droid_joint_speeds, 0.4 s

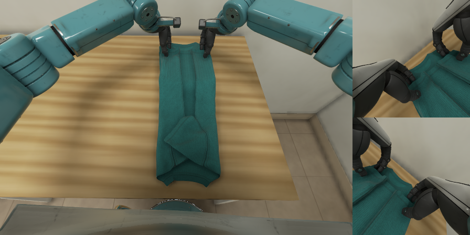R joints 94 19 -88 65 65 -55 48, 688 -76 879, -5 14 -99, 99 13 -3, 28, tips 15 25 125, 21 69 126, 4 69 125. L joints 87 16 -74 67 52 -65 51, 683 62 883, -4 -14 -99, -100 6 3, 28, tips 15 -25 124, 21 -69 125, 4 -68 125. Torso joints 231. Base. Camera 167 3 1268, 51 2 -86, 5 -100 0

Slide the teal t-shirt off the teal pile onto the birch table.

[-0.01, 0.00, 0.00, -0.01, 0.00, 0.01, 0.00, 0.69, 0.002, -0.001, -0.003, 0.000, 0.000, 0.000, 0.000, 0.000, 0.000, -0.01, 0.00, 0.00, 0.00, -0.01, 0.01, 0.00, 0.70, 0.000, 0.000, 0.000, 0.000, 0.000, 0.000, 0.000, 0.000, 0.000, 0.000, 0.000, 0.000, 0.000]
